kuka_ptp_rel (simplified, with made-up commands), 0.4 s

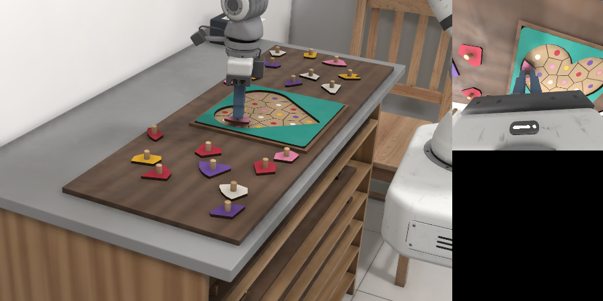R joints 13 34 116 0 30 -29, 521 -107 51, 0 0 -100, 28 -96 0, 9. Torso joints 442. Camera 41 1165 617, 33 -84 -44, -92 -39 4

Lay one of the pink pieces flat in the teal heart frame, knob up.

PTP_REL {A1 -0.04, A2 0.32, A3 0.02, A4 -0.01, A5 -0.33, A6 0.06}
GRIP(6.8)
